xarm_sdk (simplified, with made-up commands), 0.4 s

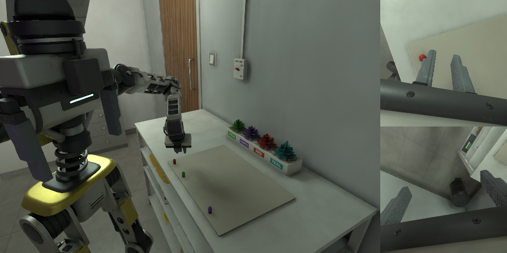R 349 -203 450, 0 0 -100, 0 100 0, 110. L 204 371 84, -17 52 -84, 95 32 0, 26. Base. Camera 583 -373 583, -37 83 -41, 92 38 -5
right.set_servo_cartesian([348.5, -203.4, 450.2, 179.9, 0.0, -180.0])
right.set_gripper_position(850)
left.set_servo_cartesian([204.0, 370.9, 84.3, 179.8, -33.3, 108.7])
left.set_gripper_position(198)
base.move(0.0, 0.0, 0.0)

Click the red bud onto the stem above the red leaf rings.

right.set_servo_cartesian([348.5, -203.3, 450.4, 179.9, 0.0, -180.0])
left.set_servo_cartesian([176.7, 362.7, 77.9, 179.9, -33.1, 114.3])
base.move(0.1, -0.1, 0.0)
